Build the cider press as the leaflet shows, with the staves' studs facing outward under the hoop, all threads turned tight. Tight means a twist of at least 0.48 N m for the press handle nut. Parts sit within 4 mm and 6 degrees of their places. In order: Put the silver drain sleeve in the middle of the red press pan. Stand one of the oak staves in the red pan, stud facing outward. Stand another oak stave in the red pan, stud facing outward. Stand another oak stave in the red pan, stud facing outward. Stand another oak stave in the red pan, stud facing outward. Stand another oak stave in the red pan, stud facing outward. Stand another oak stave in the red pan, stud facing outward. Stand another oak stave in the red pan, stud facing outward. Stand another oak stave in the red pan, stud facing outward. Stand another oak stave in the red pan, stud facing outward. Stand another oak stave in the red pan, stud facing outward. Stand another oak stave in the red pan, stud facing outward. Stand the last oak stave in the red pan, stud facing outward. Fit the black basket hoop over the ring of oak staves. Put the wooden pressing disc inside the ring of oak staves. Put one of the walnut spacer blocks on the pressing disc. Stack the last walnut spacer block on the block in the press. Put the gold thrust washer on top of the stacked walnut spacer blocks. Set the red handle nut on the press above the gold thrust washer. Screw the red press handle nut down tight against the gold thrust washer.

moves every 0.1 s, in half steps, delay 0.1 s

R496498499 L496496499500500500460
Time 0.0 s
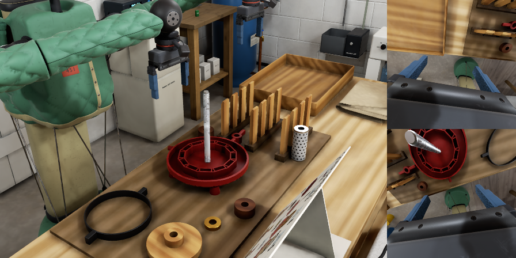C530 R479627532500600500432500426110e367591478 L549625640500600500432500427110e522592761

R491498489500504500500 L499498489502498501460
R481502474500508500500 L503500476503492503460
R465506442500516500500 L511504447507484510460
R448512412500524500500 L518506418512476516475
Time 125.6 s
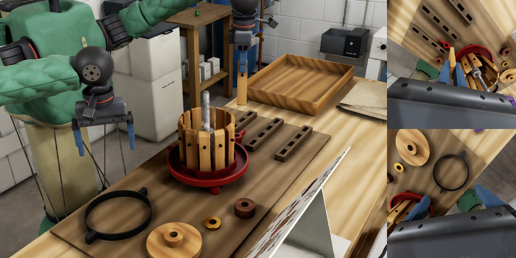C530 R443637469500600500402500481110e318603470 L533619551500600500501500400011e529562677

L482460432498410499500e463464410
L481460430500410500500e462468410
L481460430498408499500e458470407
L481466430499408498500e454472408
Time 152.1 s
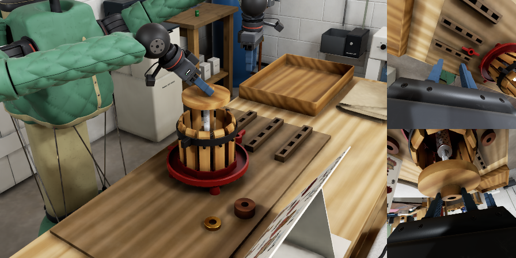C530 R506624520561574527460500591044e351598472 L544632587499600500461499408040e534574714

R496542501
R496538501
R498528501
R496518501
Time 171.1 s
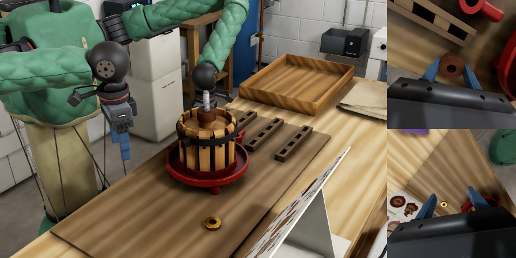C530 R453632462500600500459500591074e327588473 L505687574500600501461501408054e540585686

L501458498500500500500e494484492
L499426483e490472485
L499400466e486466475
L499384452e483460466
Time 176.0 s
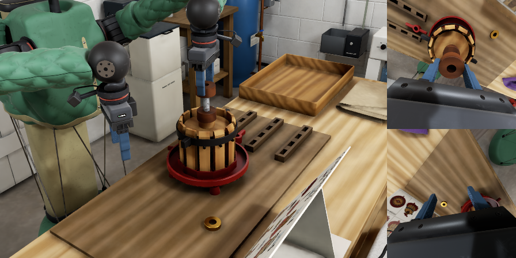C530 R453632462500600500459500591074e327588473 L504622520500600500461500408054e519559646

L499534504e506522481
L499536502
L498534501
L499528504
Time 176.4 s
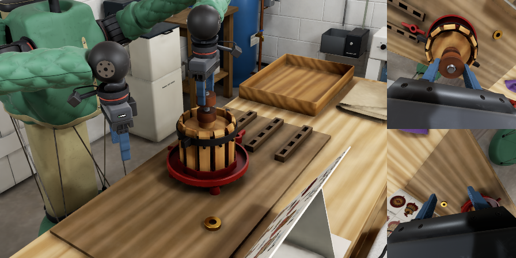C530 R453632462500600500459500591074e327588473 L504631520500600501461501408054e521563645

L499518504
L499508504
hold
hold
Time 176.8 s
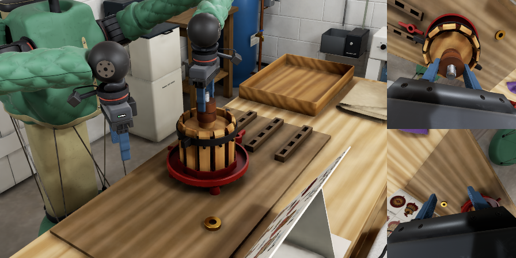C530 R453632462500600500459500591074e327588473 L504633520500600500461500408054e522564645

L499496504498500499520
hold
L499496504500500500500
hold
hold
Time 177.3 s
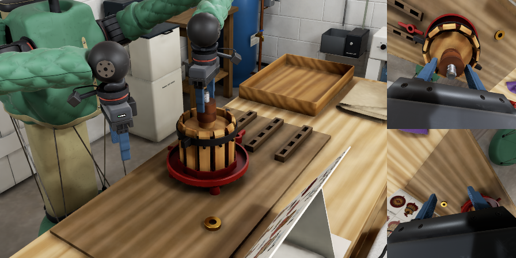C530 R453632462500600500459500591074e327588473 L504633520500600500461500408074e522564646

hold
R501498504500500500492 L499494504
R510504503 L499478504
R520510502 L501454504e489490488
R535520502 L507420512e486478498
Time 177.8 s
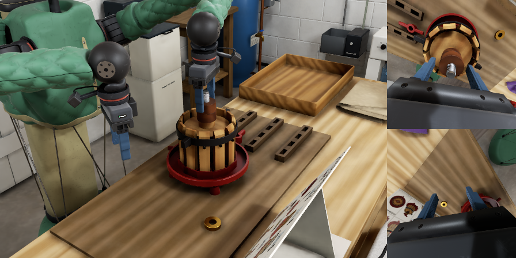C530 R454633461500600500459500591066e329588473 L504631520500600500461500408074e521562646

R545528503 L512398524500502500500e489476509
R556536502 L524410547e500484529
R564542502e577514501 L536444569500504500500e513496548
R573548500498500499500 L554480593500506500500e529512571
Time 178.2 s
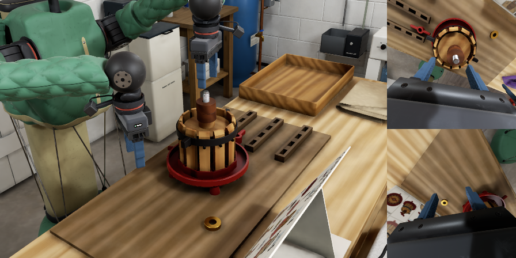C530 R465640461500600501459499591066e340590473 L508613526500600500460500408074e521556656

R573546500 L563512608500508500500e540526584
R571552500 L565532614500508500500e542536591
R571550498 L565538614500510500500e539542595
R570550497 L563540614502510501500e534546593
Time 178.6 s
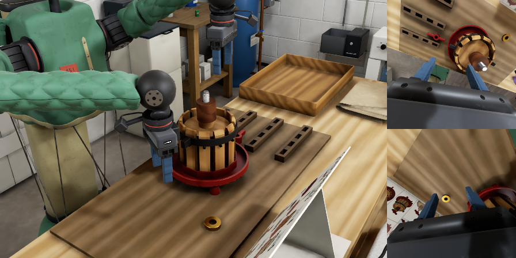C530 R480651460499600500459500591066e355594474 L521617548501600499455500411074e529561679

R570550497 L563540614502508501500e529548594
R569552499 L561540613500508500500e525548593
R566554500 L560540609500508500500e520550589
R558560500 L553534597502506501500e514546573
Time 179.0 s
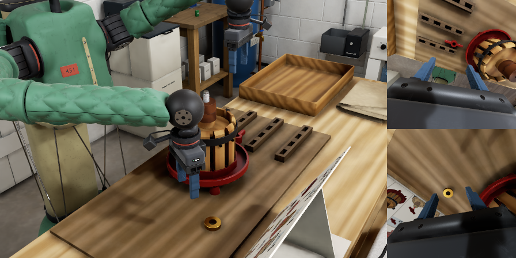C530 R495663459500600500459500591066e371599477 L535626572500600499449500414074e534570703

R546562499 L541526574502504501500e510538551
R530560496 L527516550500504500500e508526531
R516552496 L514508529
R509546498 L502502513
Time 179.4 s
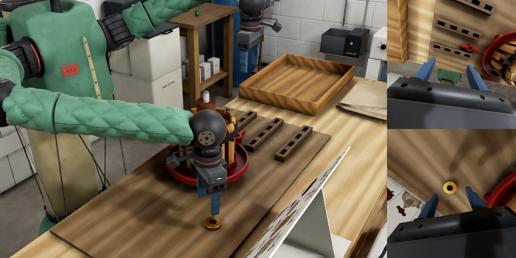C530 R504675459499600500459500591066e378605478 L543631585500600499446499416074e535575712

R504538499
R502526501
R499516502 L498496501
R498506501
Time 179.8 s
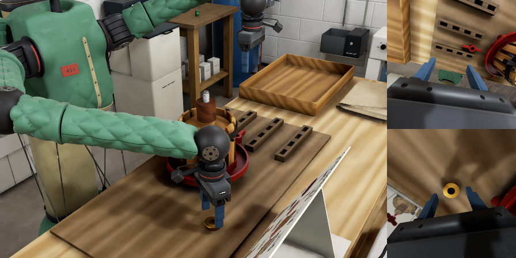C530 R506684459500600500459500591066e381610479 L544632587500600500446500416074e535576715

hold
R496498499
hold
hold
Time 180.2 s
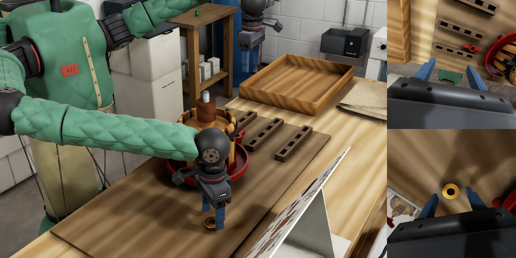C530 R506685459500600500459500591066e381610479 L544632587500600500446500416074e535576715

hold
R496496499 L496496499
R494496498 L495496496
R494498498
hold
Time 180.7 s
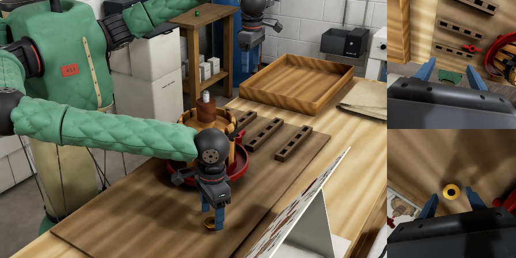C530 R506685459500600500459500591066e381610479 L544632587500600500446500416074e535576714

R496498499
hold
hold
R498502501
R498506501
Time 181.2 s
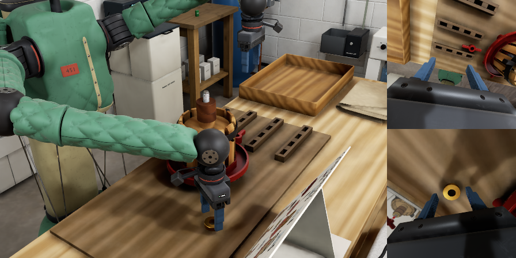C530 R506685459500600500459500591066e381610479 L544632587500600500446500416074e535576714

R498512501
R498512499
R498510499
R498506499501500498460
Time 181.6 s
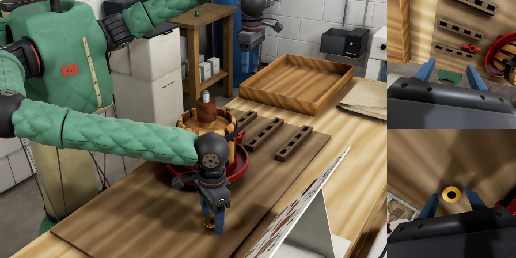C530 R506688459500600500459500591066e381611479 L544632587500600500446500416074e535576714

R496502501501500498460
R496498501500500500460
R498496501500500500460
R498496499500500500490
